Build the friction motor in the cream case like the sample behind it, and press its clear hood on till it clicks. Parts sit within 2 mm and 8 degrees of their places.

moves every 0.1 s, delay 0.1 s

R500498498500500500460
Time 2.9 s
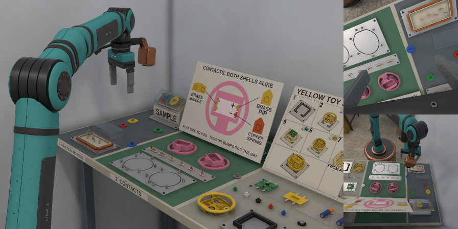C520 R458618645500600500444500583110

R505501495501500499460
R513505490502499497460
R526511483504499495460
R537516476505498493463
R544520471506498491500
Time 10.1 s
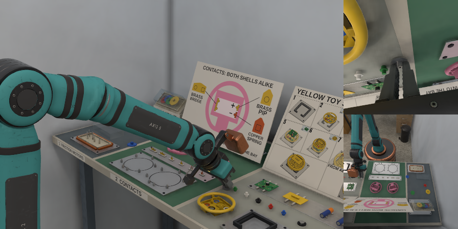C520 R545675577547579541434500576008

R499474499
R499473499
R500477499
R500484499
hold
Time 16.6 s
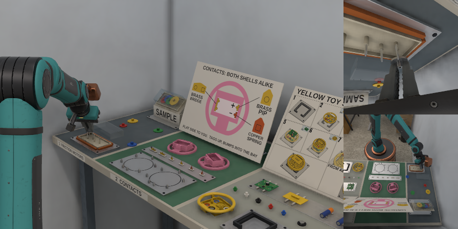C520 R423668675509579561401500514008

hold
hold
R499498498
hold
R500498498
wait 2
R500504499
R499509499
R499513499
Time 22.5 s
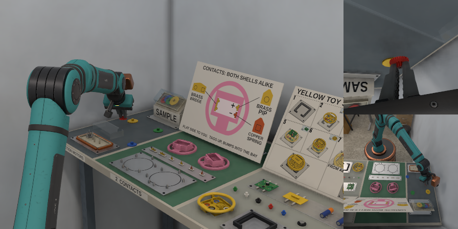C520 R452667709510578562401500515008

hold
hold
hold
R495490492
R488483484
R477478470500499500500
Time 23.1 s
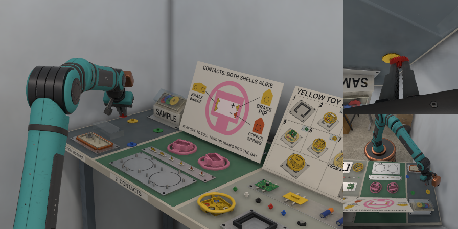C520 R452664709510578562401500515008

R469481459500498500500
R463487451500497500500
R460493447500496500500
R461498447500496500500
R462501449499496500500
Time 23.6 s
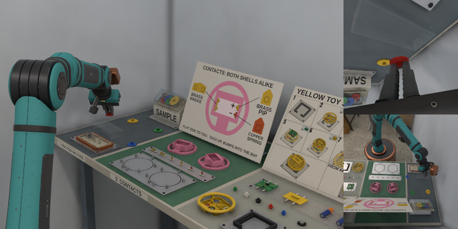C520 R438657692508578562401501512008

R465506454499497501500
R469511460499497501500
R477515469
R484515478
R491511487
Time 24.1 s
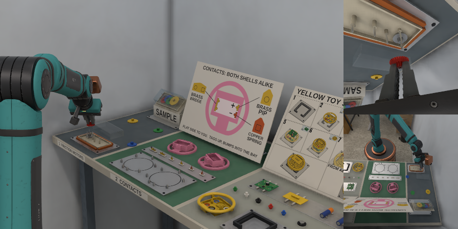C520 R424661672505578562400500508008

hold
hold
hold
R500501499
R500505499
R500508499
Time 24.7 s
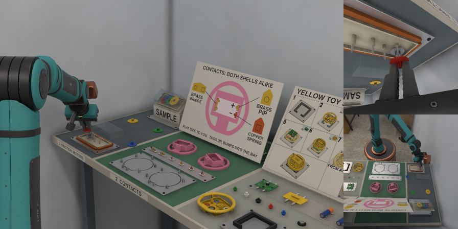C520 R421664669504578562400500507008

R500508499
hold
R500501499
hold
hold
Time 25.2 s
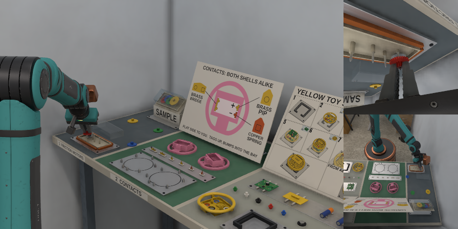C520 R422668669504578562400500507008

R500503499
R500507499
R500510499
R500509499
R500506498
hold
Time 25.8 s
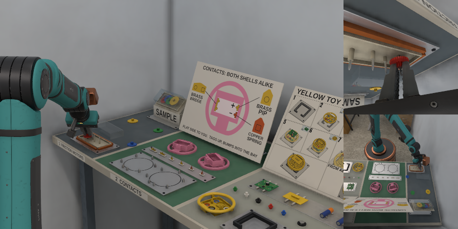C520 R422671669504578562400500507008

hold
hold
R500499499500500499510
R500499499500500499507
hold
